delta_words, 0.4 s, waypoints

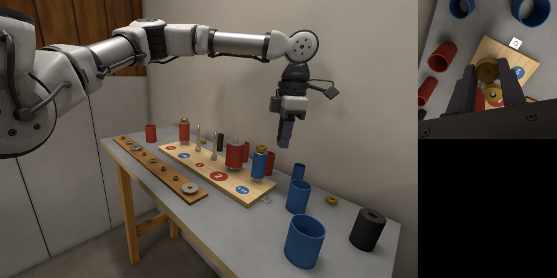R 203 175 473, 0 100 0, -13 0 -99, 26. Base. Camera 327, 2 35 94, 100 -4 0

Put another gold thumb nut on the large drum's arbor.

R left 53 up 25 away 37 ccw 26 close 6
